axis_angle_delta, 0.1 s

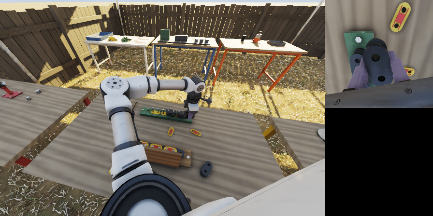R 626 -324 106, 0 -1 -100, -95 31 0, 36. Base. Camera 247 -25 618, 67 -22 -71, -31 -95 0

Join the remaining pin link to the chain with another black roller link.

position: 6.0 3.9 0.3; rotation: 0.00 0.00 -1.00 4.5; gripper: 2.5
base: 0.0 0.0 0.0
